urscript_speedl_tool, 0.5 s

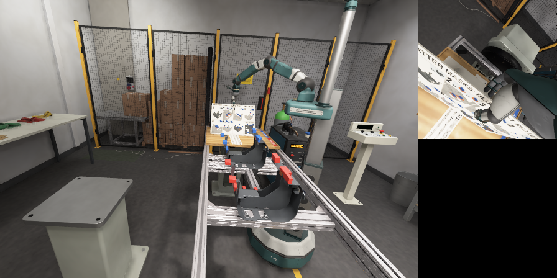R 253 259 1695, -3 79 -62, 7 62 78, 45, tips 15 17 124, 21 77 125, 4 76 125. Base. Camera 517, 2 34 94, 100 -5 0

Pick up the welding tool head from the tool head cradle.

speedl(in_tool([-0.002, -0.007, -0.053, 0.00, 0.01, 0.02]), a=5)
rq_move(135)
set_thumb([0.000, 0.000, 0.000])
set_index([0.000, 0.000, 0.000])
set_middle([0.000, 0.000, 0.000])
set_base([0.000, 0.000, 0.000])
